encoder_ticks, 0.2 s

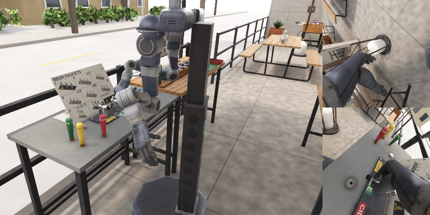R joints 63 22 -97 104 43 -75 -41, 343 -35 85, -2 -7 -100, 20 98 -7, 1, tips 16 34 124, 16 55 126, 6 45 63, -10 43 56, -22 42 51. L joints -1 2 91 114 -32 -100 -28, -29 463 138, -58 -43 -69, 5 -87 50, 96, tips 15 12 123, 21 -106 124, 4 -106 125, -13 -107 122, -28 -104 102. Torso joints 735. Base. Camera -269 1202 682, 26 -87 -42, -96 -30 3
2767,2296,949,3231,2543,1189,1582,1,16,34,124,16,55,126,6,45,63,-10,43,56,-22,42,51,2034,2066,3086,3346,1686,910,1733,96,15,12,123,21,-106,124,4,-106,125,-13,-107,122,-28,-104,102,735,0,0,2048

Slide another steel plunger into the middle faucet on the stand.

2752,2300,966,3223,2549,1191,1577,0,17,45,120,18,44,121,6,45,63,-11,42,56,-21,41,51,2032,2067,3088,3346,1686,910,1733,96,15,12,123,21,-106,124,4,-106,125,-13,-107,122,-28,-104,102,735,0,0,2048
